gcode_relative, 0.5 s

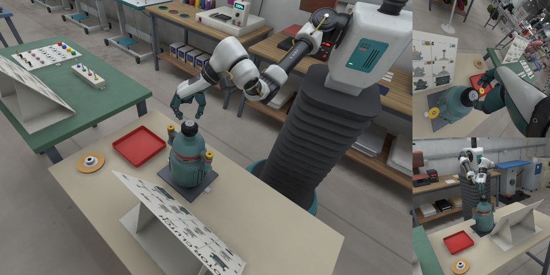R 564 -448 337, 0 0 -100, 50 -87 0, 38, tips 15 20 125, 24 73 125, 6 74 125, -10 40 66, -22 39 60. Base. Camera 1012 -185 770, -64 -28 -71, -47 88 8

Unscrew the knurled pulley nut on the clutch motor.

G91 G1 X-1.5 Y2.8 Z-6.2 A0.0 B0.0 C0.0 S38.1
